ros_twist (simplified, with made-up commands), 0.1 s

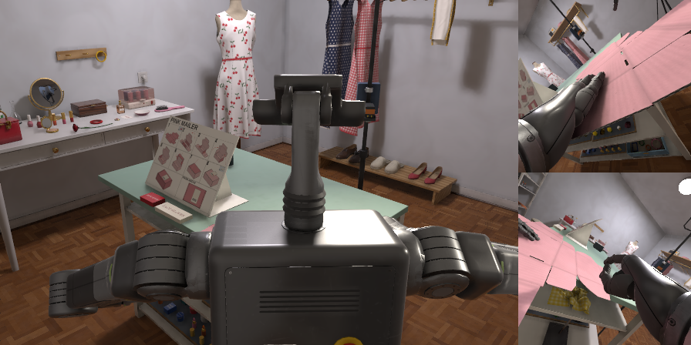R 495 -250 864, 50 36 -79, 66 43 62, 0, tips 33 78 95, 29 110 121, 5 40 64, -10 38 59, -22 37 54. L 428 71 750, 33 -21 -92, -77 50 -39, 29, tips 56 -104 74, 27 -143 97, 4 -153 102, -18 -145 97, -40 -123 85. Base. Camera -577 80 1516, 93 -2 -37, -2 -100 0

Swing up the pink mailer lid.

right_twist: {linear: {x: 0.026, y: -0.067, z: -0.054}, angular: {x: 0.20, y: -0.34, z: 0.07}}
right_gripper: {position: 0.000}
right_thumb: {thumb_x: 0.000, thumb_y: 0.000, thumb_z: 0.000}
right_index: {index_x: 0.000, index_y: 0.000, index_z: 0.000}
right_middle: {middle_x: 0.000, middle_y: 0.000, middle_z: 0.000}
right_ring: {ring_x: 0.000, ring_y: 0.000, ring_z: 0.000}
right_little: {little_x: 0.000, little_y: 0.000, little_z: 0.000}
left_twist: {linear: {x: 0.000, y: 0.000, z: 0.000}, angular: {x: 0.00, y: 0.00, z: 0.00}}
left_gripper: {position: 0.015}
left_thumb: {thumb_x: 0.000, thumb_y: 0.000, thumb_z: 0.000}
left_index: {index_x: 0.000, index_y: 0.000, index_z: 0.000}
left_middle: {middle_x: 0.000, middle_y: 0.000, middle_z: 0.000}
left_ring: {ring_x: 0.000, ring_y: 0.000, ring_z: 0.000}
left_little: {little_x: 0.000, little_y: 0.000, little_z: 0.000}
cmd_vel: {linear: {x: 0.000, y: 0.000}, angular: {z: 0.00}}
